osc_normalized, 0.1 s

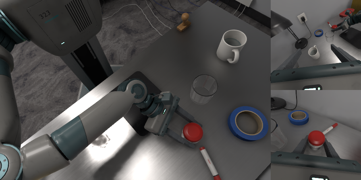R 683 72 23, 72 31 -62, 39 -92 0, 61. L 444 393 252, 75 -26 -61, -43 -89 -15, 128. Camera 704 -86 638, -40 18 -90, 63 76 -14

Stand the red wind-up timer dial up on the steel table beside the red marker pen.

[0.000, 0.000, 0.000, 0.000, 0.000, 0.000, -0.50, 0.000, 0.000, 0.000, 0.000, 0.000, 0.000, -1.00]
